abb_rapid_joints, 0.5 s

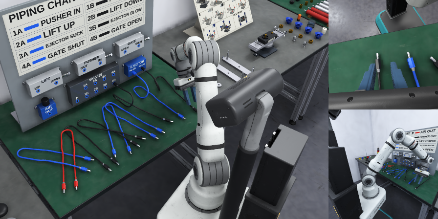R joints 46 31 99 -12 78 162, 337 -348 59, -47 18 -86, 37 93 0, 28. Torso joints 350. Base. Camera -219 809 1222, 37 -62 -69, -83 -55 4
MoveAbsJ [45.5,31.4,99.1,-12.3,78.1,161.9], vmax, fine, tool0;
g_MoveTo 28.3;
Set_torso [350.5];
Set_base [0.0,0.0,0.0];

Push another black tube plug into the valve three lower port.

MoveAbsJ [46.9,35.5,100.6,-14.4,74.3,162.1], vmax, fine, tool0;
Set_base [-0.1,0.0,0.0];
